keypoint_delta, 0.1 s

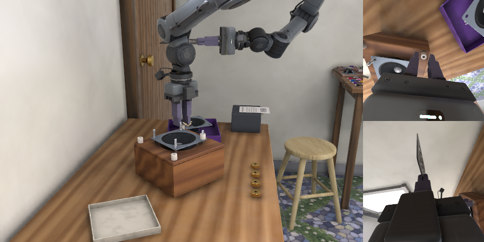R 65 163 1340, -100 0 -6, 0 100 0, 1. L -5 373 1081, 0 100 0, 78 0 63, 26. Base. Camera 508, -1 33 94, 100 2 0

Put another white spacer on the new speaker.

R500500500500504500500495500 L500511500480500484520500516
